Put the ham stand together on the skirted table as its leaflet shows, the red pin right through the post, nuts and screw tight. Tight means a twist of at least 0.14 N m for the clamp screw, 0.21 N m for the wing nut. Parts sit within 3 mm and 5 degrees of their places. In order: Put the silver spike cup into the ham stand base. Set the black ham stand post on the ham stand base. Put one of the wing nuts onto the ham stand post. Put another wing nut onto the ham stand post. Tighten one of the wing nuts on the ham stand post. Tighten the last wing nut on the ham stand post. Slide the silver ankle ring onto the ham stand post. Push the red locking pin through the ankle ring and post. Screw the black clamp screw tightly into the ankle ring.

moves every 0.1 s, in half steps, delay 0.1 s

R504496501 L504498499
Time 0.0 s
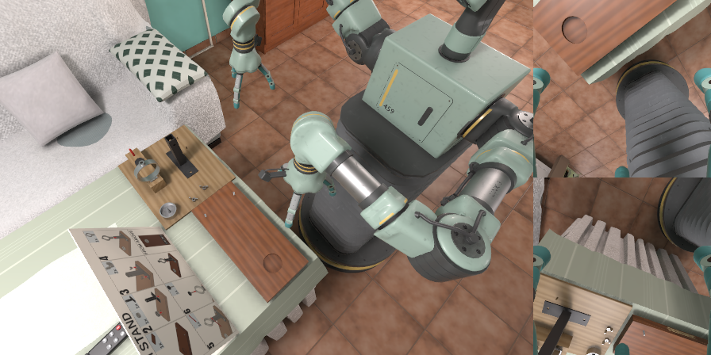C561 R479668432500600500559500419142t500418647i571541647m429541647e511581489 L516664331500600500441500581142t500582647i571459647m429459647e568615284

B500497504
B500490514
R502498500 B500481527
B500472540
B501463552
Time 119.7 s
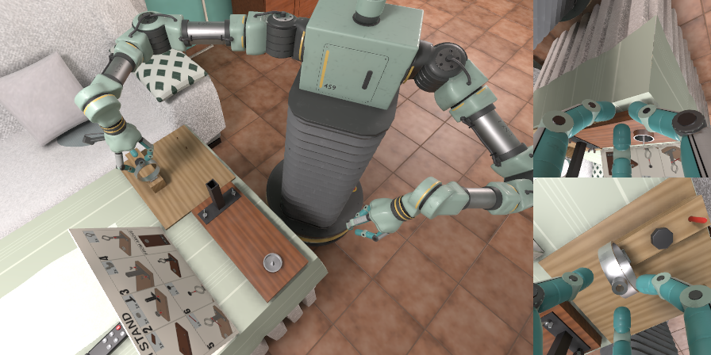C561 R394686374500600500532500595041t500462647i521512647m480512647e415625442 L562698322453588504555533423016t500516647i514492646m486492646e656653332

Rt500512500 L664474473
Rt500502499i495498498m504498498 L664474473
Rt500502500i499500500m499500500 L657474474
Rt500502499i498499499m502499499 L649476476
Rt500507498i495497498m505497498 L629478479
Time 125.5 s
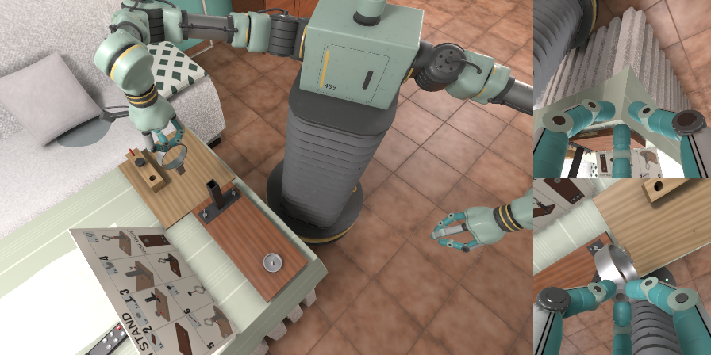C561 R436644357499600500531500595011t500485645i512505645m489506645e419606424 L613690313453588504555533423016t500516647i514492646m486492646e688633362

R613494463499500498500
R584508472t500517490m514488490
R549510486
hold
hold
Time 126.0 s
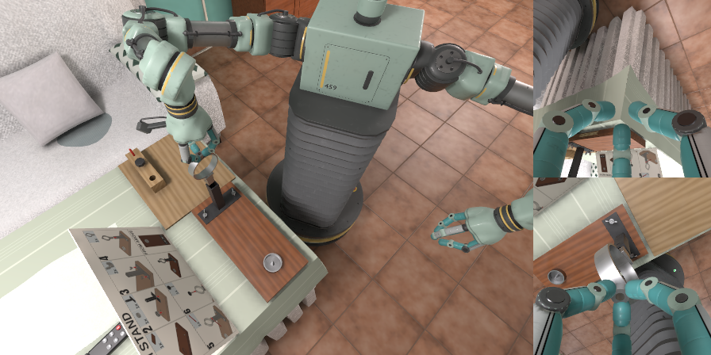C561 R454644350500600500531501595011t500485645i512505645m489506645e424605411 L613690312453588504555533423016t500516647i514492646m486492646e689633362

hold
hold
hold
Rt501518490i482485486m513488491
hold
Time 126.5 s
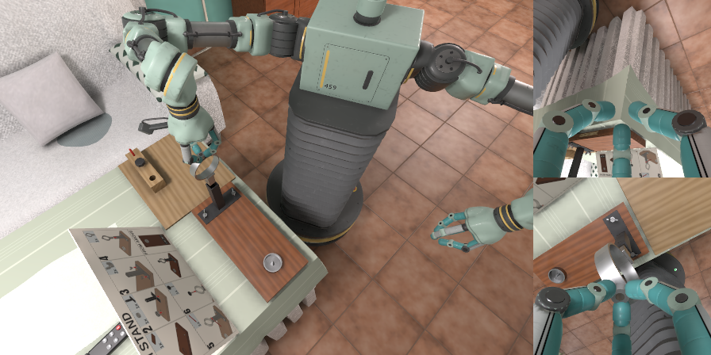C561 R455644350500600499531501595011t500485645i512505645m489506645e424605410 L613690313453588504555533423016t500516647i514492646m486492646e689633362

R498496501
hold
hold
R499496504
hold
hold
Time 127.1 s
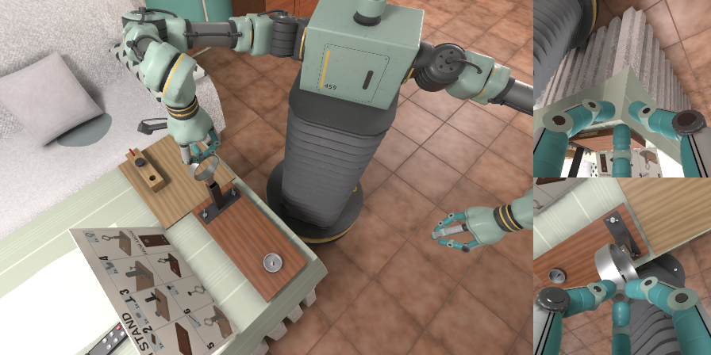C561 R455644349500600499531501595011t500485645i512505645m489505645e424605410 L613690313453588504555533423016t500516647i514492646m486492646e689633362

R501498504499508498500
R500500506497514495500
hold
R500498506499508498500
Rt501518489m512489491
hold
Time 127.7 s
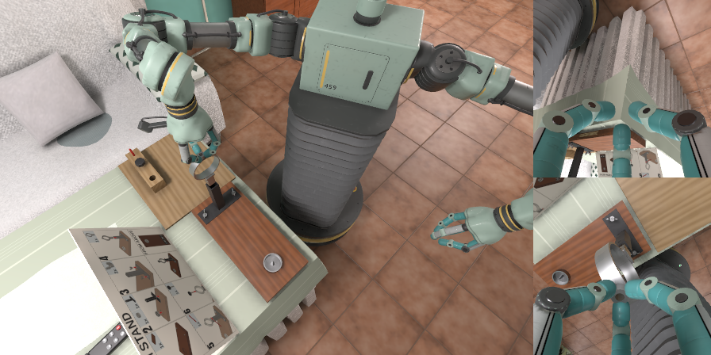C561 R455645350502600498537501593011t500485645i512505645m489505645e423607411 L613690313453588504555533423016t500516647i514492646m486492646e689633362

hold
hold
hold
R500498502
R500498502500498498500
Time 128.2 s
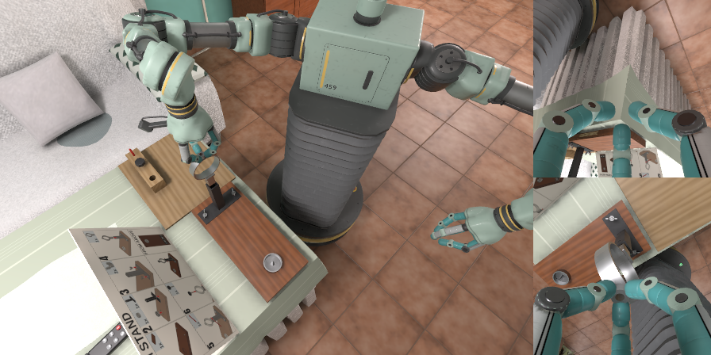C561 R455645350502600498537501593011t500485645i512505645m488505645e423607411 L613690313453588504555533423016t500516647i514492646m486492646e689633362

R500502502
R500504502
R500508502
R501508502
R501510502
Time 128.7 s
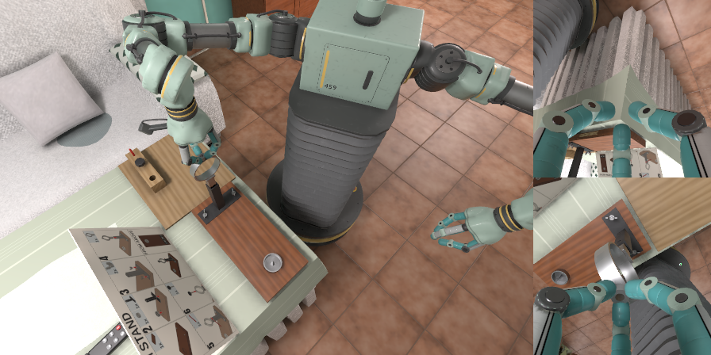C561 R455646350503600499536500593011t500485645i512505645m488505645e423607411 L613690313453588504555533423016t500516647i514492646m486492646e689633362

R501510502t501518490i482484486m511489492
R499512504
R499510504
R499510504
R500510502
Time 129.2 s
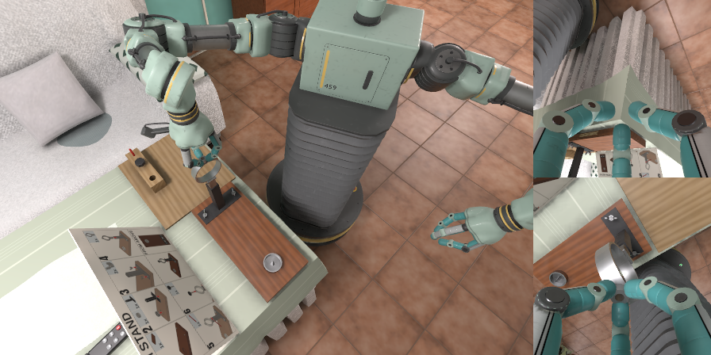C561 R455649350503600499536500593011t500485645i512504645m488505645e422609411 L613690313453588504555533423016t500516647i514492646m486492646e689633362

R500510502
R500512502
R501512502
R501510504
R500510502
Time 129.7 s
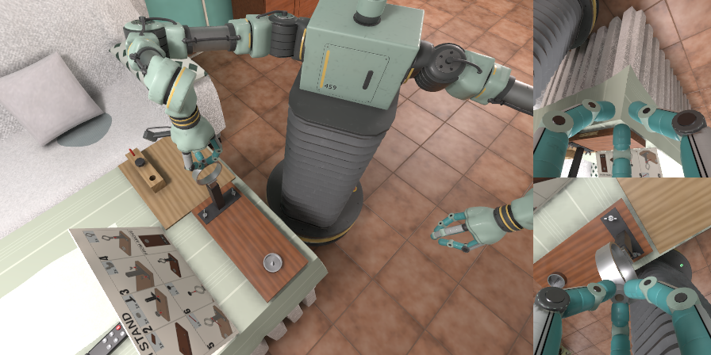C561 R455652350503600499536500593011t500485645i512504645m488505645e422611411 L613690313453588504555533423016t500516647i514492646m486492646e689633362

R500510502
R500510502
R501510504
R501510504
R500510502
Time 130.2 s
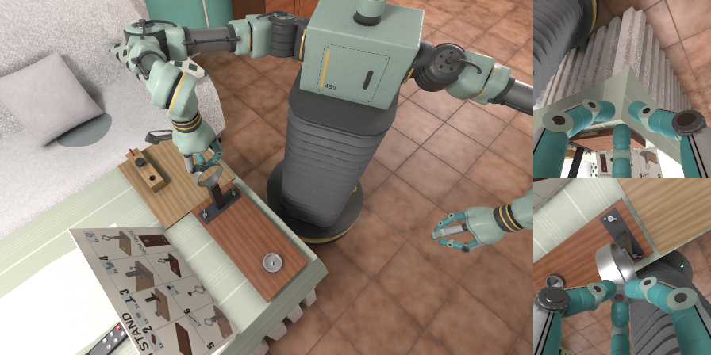C561 R455655350503600499537500593011t500485645i512504645m487505645e422613411 L613690313453588504555533423016t500516647i514492646m486492646e689633362

R500510502
R500510502
R501512502
R501512502
R500508502
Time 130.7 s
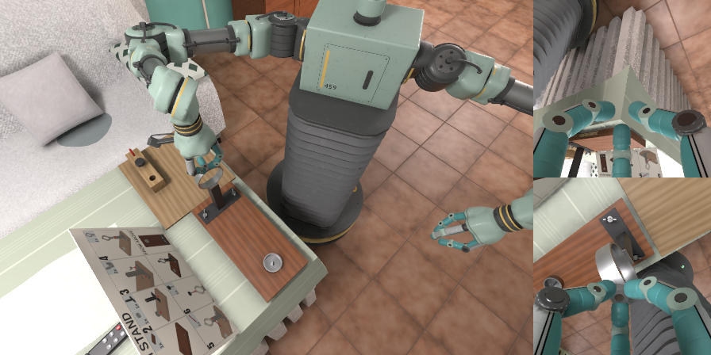C561 R455658350503600499536500593011t500485645i512504645m487505645e421615411 L613690313453588504555533423016t500516647i514492646m486492646e689633362

R499504504
hold
R500496502
Rt501518490m511490493
hold
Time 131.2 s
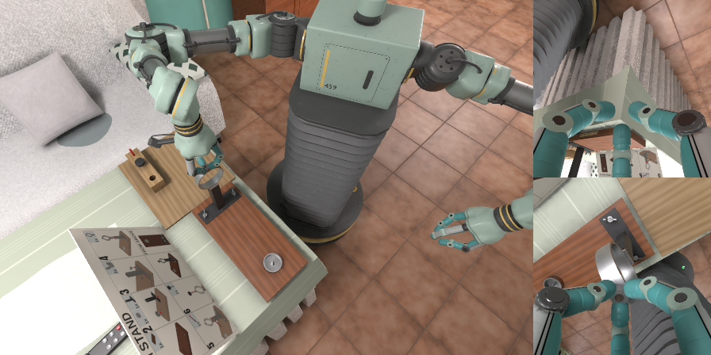C561 R455658350503600498536500593011t500484645i512504645m488505645e421615412 L613690313453588504555533423016t500516647i514492646m486492646e688633362

Rt501518489
Rt501519489
hold
R501498502t501515491i485488489m509492494
Rt500506497i494495496m504497498
Rt500499500i501500500m499500500
R499498504t500498500i502501500m498501500
Rt500498500i503501500m497502500
Rt500497500i503501500m496502500
Rt500495500i507505500m494504500
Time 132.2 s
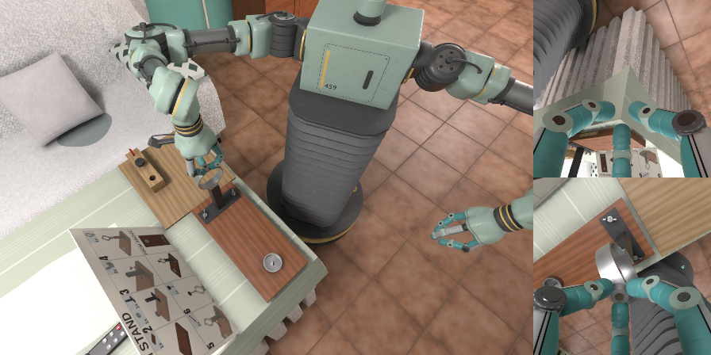C561 R455658350503600499536500593017t500481645i514506646m486506645e421615412 L613690313453588504555533423016t500516647i514492646m486492646e689633362

Rt500495501i506505501m495504501
Rt500498501i504505501m496504501
Rt500499501
hold
hold
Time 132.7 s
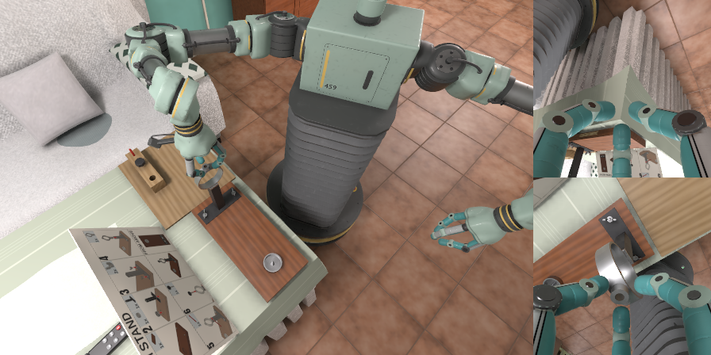C561 R455658350503600499536500593031t500476647i520511646m479511646e421615412 L613690313453588504555533423016t500516647i514492646m486492646e689633362

R500478502
R500458502
R501442502
R501442502
R501458502
R500476502
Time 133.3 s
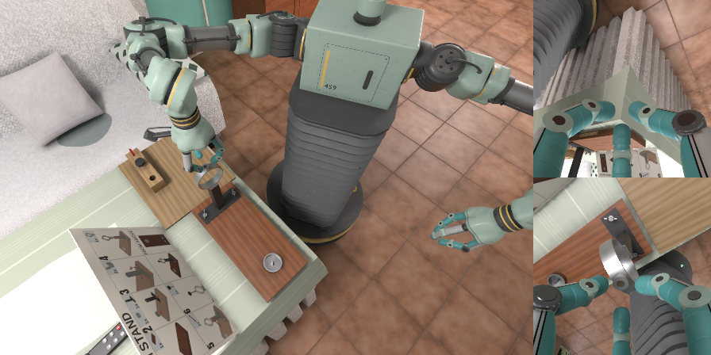C561 R455651350503600498537500593031t500476647i520511646m479511646e422611411 L613690313453588504555533423016t500516647i514492646m486492646e689633362

R499490504
hold
hold
hold
B499498496
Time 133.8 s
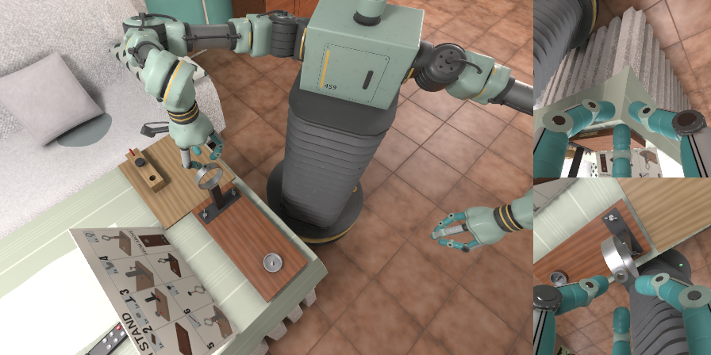C561 R455648350503600499536500593031t500476647i520511646m479511646e423609411 L613690313453588504555533423016t500516647i514492646m486492646e689633362

B494491483
B488481465
B482473450
R488500514499500498500 B478467440
B477465436
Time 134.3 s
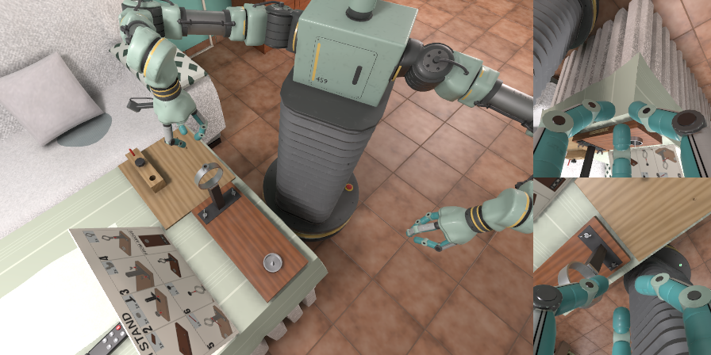C561 R444648366503600499545500589031t500476647i520511646m479511646e416609432 L597691314453588508548533419016t500516647i514492646m486492646e676633357

B478467438
B481472447
B486479460
B492488477
hold
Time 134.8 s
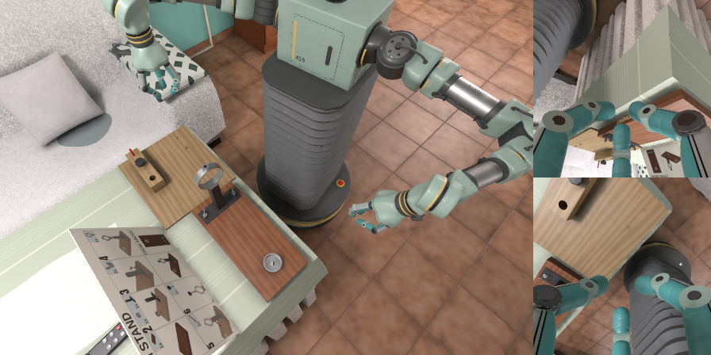C561 R420648411503600497563500578031t500476647i520511646m479511646e408609476 L558690328457588518529532410016t500516647i514492646m486492646e647633351

hold
hold
hold
R499496510
hold
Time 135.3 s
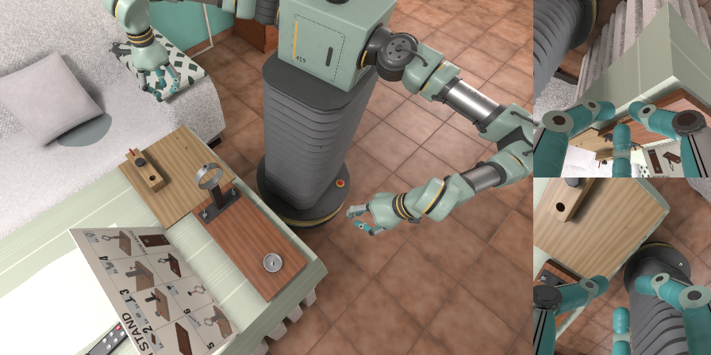C561 R420648411503600498563500577031t500476647i520511646m479511646e408609479 L558691327456588518529533410016t500516647i514492646m486492646e645633351

hold
hold
hold
R477524494500502500500t500501500i499500500m501500500
R452550488500504500500t500506498i493496497m507497497
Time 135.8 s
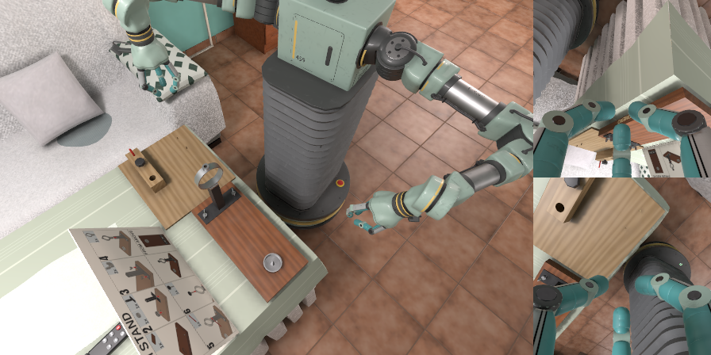C561 R420648411503600498563500577031t500476647i520511646m479511646e408609480 L558690327456588518529533410016t500516647i514492646m486492646e646633351

R424578481502508500500t500503500i498499500m502499500
R409592475501508502500t500504498i495497498m505497498
R402600473501510502500t500510496i488493494m512493495
R400604472501508502500t500501500i499499500m501500500
R400604472501510504500t500506498i493496497m507496497
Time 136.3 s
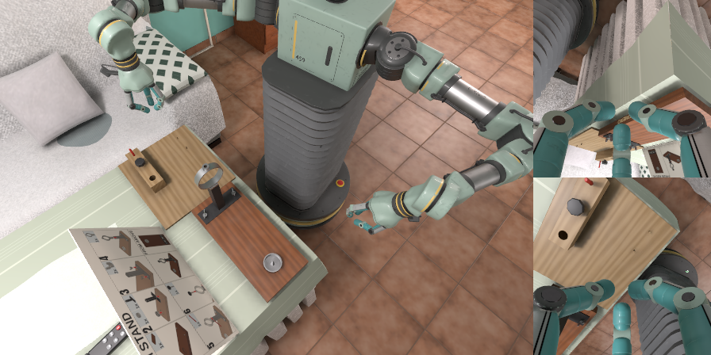C561 R404665406503600499567499574010t500485643i511506642m489506643e407616477 L558690327457588518529533410016t500516647i514492646m486492646e646633351

R400606471501508504500t500494503i507504504m493504504
R400606471501510504500
R400604471499510504500
R407598474499508504500
R417588477499508504500
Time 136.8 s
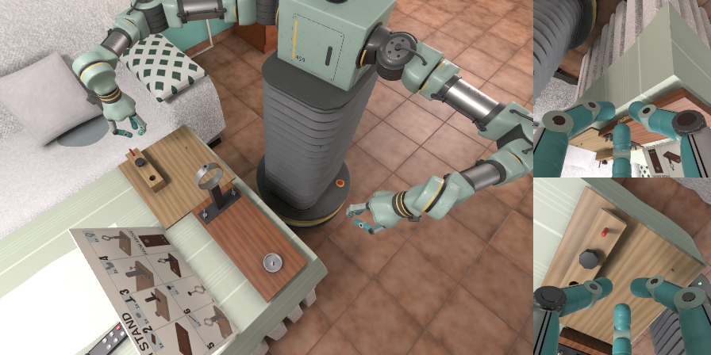C561 R384686400501600500572499569022t500480646i516509646m483510646e407626468 L558690327457588518529533410016t500516647i514492646m486492646e646633351

R440578483
R462566488500504502500
R481544495
hold
hold
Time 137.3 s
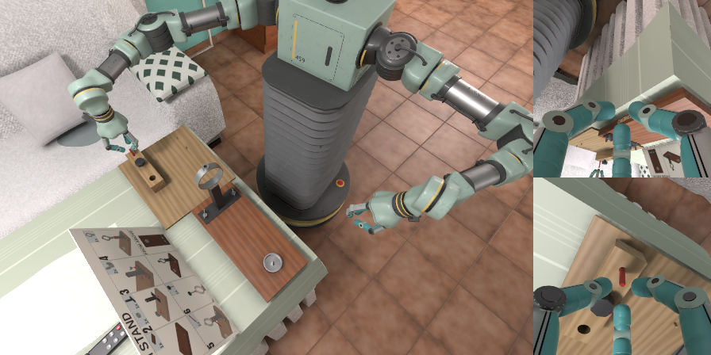C561 R373701397501600500574499567023t500480646i517509646m483510646e410635458 L558690327457588518529533410016t500516647i514492646m486492646e646633351

hold
hold
R501512502
R501524504
R501534504
R501532504500500502500
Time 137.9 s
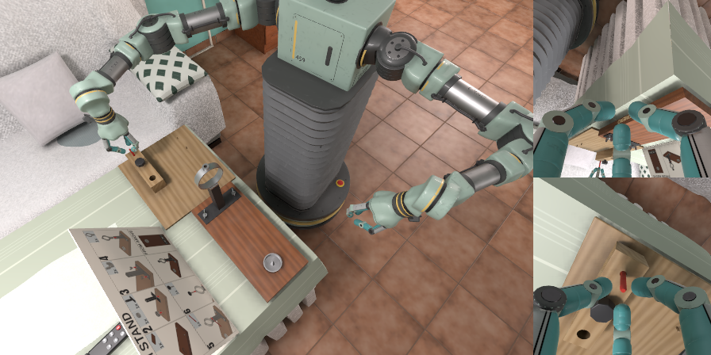C561 R373703397500600500574500567023t500480646i517509646m483510646e410636457 L558690327456588518529533410016t500516647i514492646m486492646e646633351

R501524502
hold
R501502502
hold
hold
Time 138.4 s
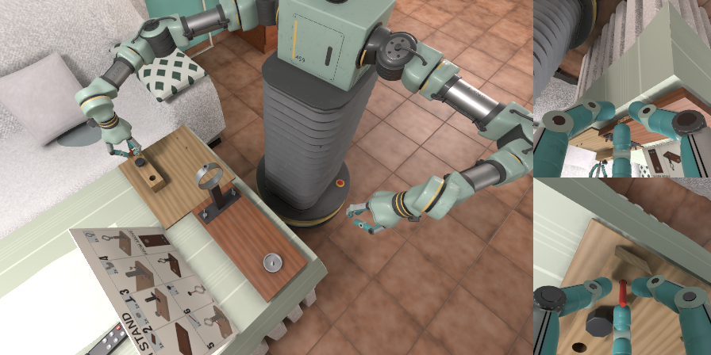C561 R373708397499600500574500567023t500480646i517509646m483510646e410639457 L558690327456588518529533410016t500516647i514492646m486492646e646633351

Rt500504500i497499500m503498500
Rt500505500i497498500m504498500
Ri497498500m504498500
Rt500505500i497498500m504498500
Rt500505500i497498500m504498500
Ri496498500m504497500
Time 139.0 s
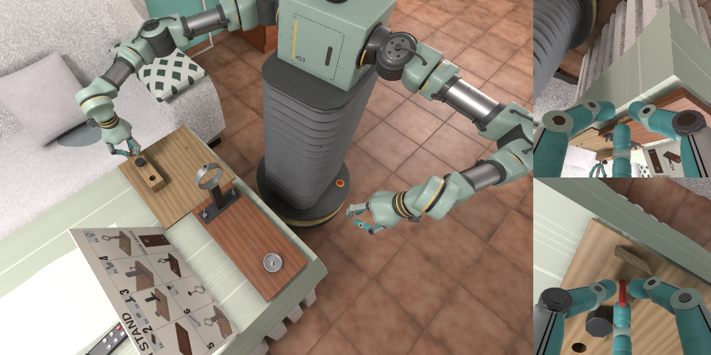C561 R373708398499600500574500567014t500485646i514508646m487508647e410639457 L558690327456588518529533410016t500516647i514492646m486492646e646633351

Rt500503500i496498500m504498500
Ri499499499m502499499
Rt500506497i494497496m507496496
Rt500510495i488493493m512493492
Rt500512493i485492491m515491490
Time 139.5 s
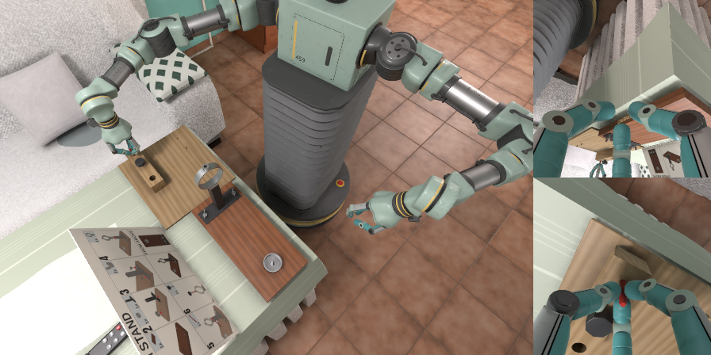C561 R373708398499600500574500567005t500490646i510506646m491505646e410639457 L558690327456588518529533410016t500516647i514492646m486492646e646633351

hold
Rm514492491
hold
hold
R501460502
R501422502
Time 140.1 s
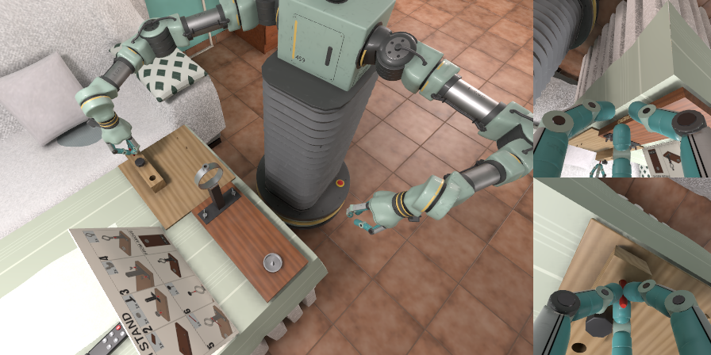C561 R373708398499600500574500567002t500492645i509505645m492504645e410639457 L558690327456588518529533410016t500516647i514492646m486492646e646633351

R501386502497500497500
R503378505491500494500
R505390503481500485500
R511412505470498478500
R522434503464498472500
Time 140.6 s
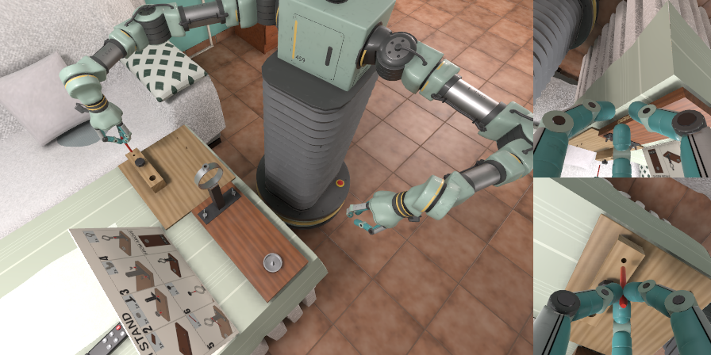C561 R373689397502600496574501567002t500492645i509505645m492504645e409629461 L558690327456588518529533410016t500516647i514492646m486492646e646633351

R534450503460498471500
R545464501458498471500
R554472499456498470500
R558480498455498472500i487492492m514493492
R560486499455500472500
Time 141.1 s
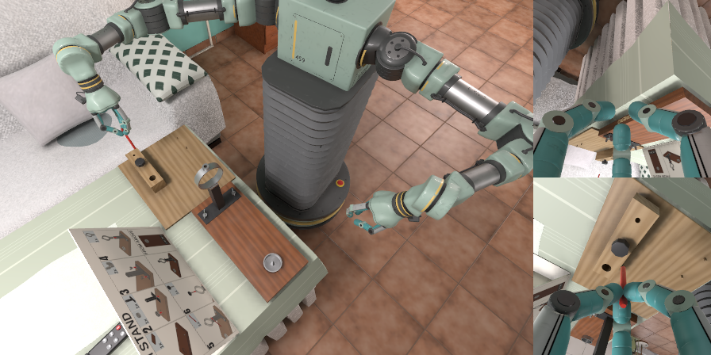C561 R380679396521593470574505567002t500492645i509505645m492504645e406631474 L558690327456588518529533410016t500516647i514492646m486492646e646633351

R560492499455500474500
R563498497455502474500
R563500497453502476500
R563504497452504478500
R563504497452506479500
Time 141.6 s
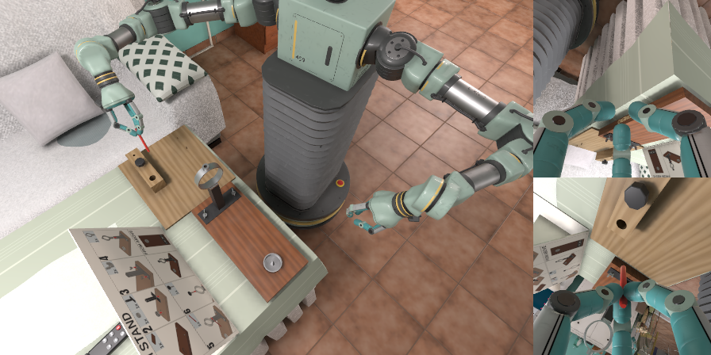C561 R393678394536574443575513564002t500492645i509505645m492505646e407641489 L558690327457588518529533410016t500516647i514492646m486492646e646633351

R563506497451508481500
R565506498452512486500
R565508498453518490500
R565508496456524493500e534554570
R565506496457528497500
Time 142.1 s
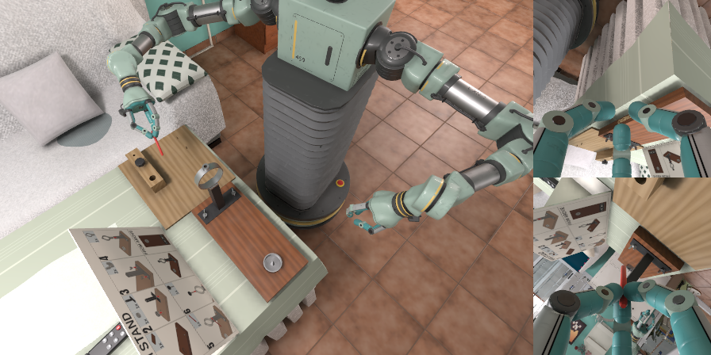C561 R406679392538547420581524553002t500492645i509505645m492505646e411653504 L558690327457588518529533410016t500516647i514492646m486492646e646633351

R565506496463534501500
R563506495468538504500
R550502496476532504500
R536498497484522504500
R527494499489514503500
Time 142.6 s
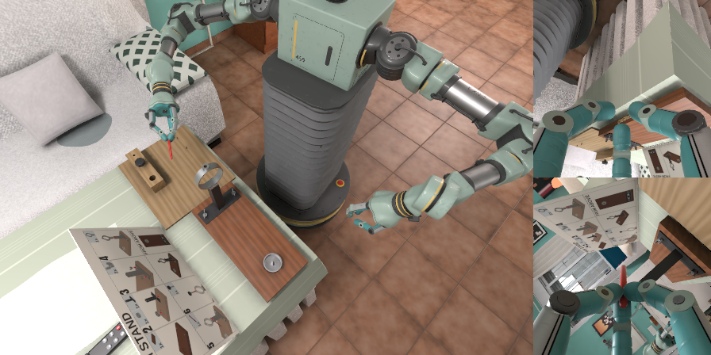C561 R417680391518527405590535527002t500492645i509505645m492505646e417658516 L558690327456588518529533410016t500516647i514492646m486492646e645633351

R530490495489506501500e484458492
R533488494490504499500e478446482
R519494499494508500500m514494491e476438480
R509502504497512503500e480444482
R504504507499514504500
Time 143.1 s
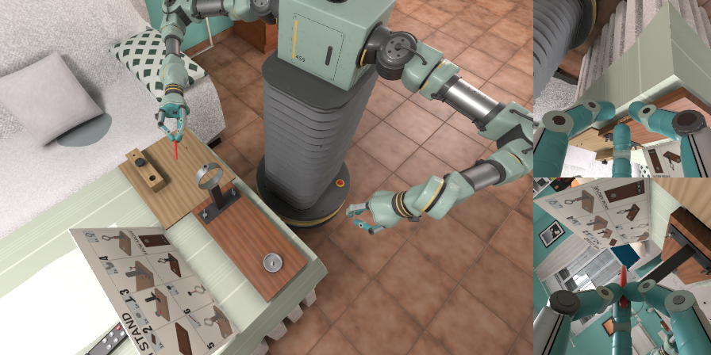C561 R423679389512519403591537518002t500492645i509505645m492505645e414649515 L558690327457588518529533410016t500516647i514492646m486492646e645633351

R507506506499512504500
R518502501495516503500
R538504497490526506500
R555506495490538508500
R564508493489546510500
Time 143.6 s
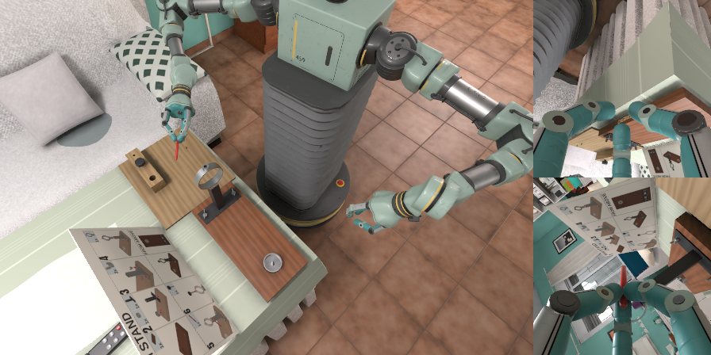C561 R425680389500517401591540507002t500492645i509505645m493505645e411644511 L558690327457588518529533410016t500516647i514492646m486492646e645633351

R566510494491550510500
R567510494493550511500
R567508494493550511500
R567506494493552511500
R566504494493552511500e574652378
